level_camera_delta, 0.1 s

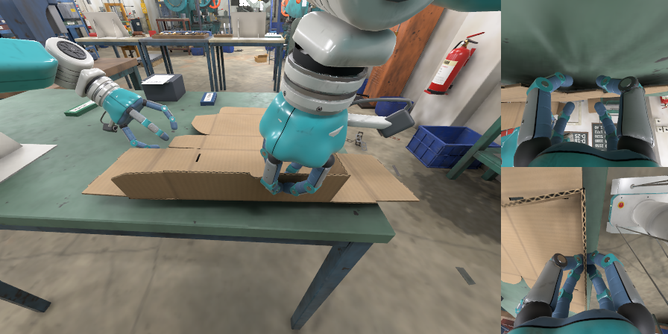R 44 180 182, -8 98 17, -72 6 -69, 1, tips 0 -7 122, 8 0 122, 0 8 122, -7 0 123. L -208 229 388, 72 69 -11, -38 51 77, 50, tips 0 32 123, 31 0 123, 0 -32 123, -32 0 123. Base. Head 0 40. Camera 269, 0 64 77, 100 0 0

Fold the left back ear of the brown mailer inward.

R500497501500500501499t500523482i469500472m500466470r534500468 L504514500500500501501t500501500i501500500m500500500r501500500 B500500500
